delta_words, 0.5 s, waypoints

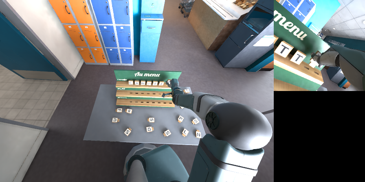R 281 619 458, 5 85 53, 23 -52 82, 0, tips 52 62 111, 21 42 63, 4 52 120. Base. Head 70 58. Camera 828, 0 84 54, 100 0 0

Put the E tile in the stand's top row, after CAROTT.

R left 4 down 16 away 15 tipnear 12 cw 1 tipleft 5t494503500m500498499 B500500500 E500500
